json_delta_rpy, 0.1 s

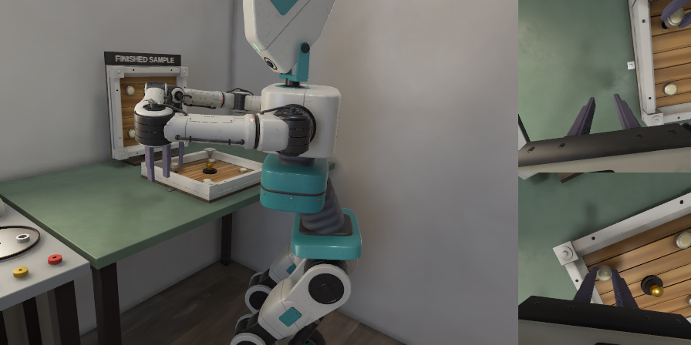R 507 -199 62, 0 1 -100, -86 -51 -1, 36. L 466 41 95, 0 0 -100, -52 -85 0, 45. Base. Camera 0 1104 476, 13 -94 -30, -99 -15 6

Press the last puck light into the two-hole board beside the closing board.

{"right": {"grip": 0.20}}
